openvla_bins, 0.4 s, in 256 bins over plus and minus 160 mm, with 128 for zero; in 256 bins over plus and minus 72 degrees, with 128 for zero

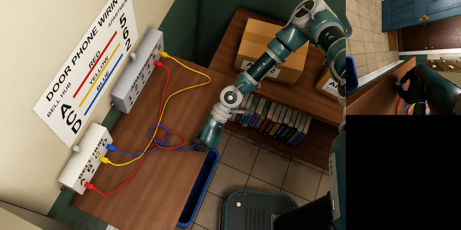R 80 104 1149, -64 34 69, 3 91 -42, 0, tips 14 36 124, 21 58 126, 7 43 65, -9 40 58, -21 40 53. Base. Camera 1112, -1 -41 -91

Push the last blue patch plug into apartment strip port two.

126 126 117 128 133 138 0 128 120 132 127 136 132 128 129 127 127 129 127 128 129 127 128 128 128
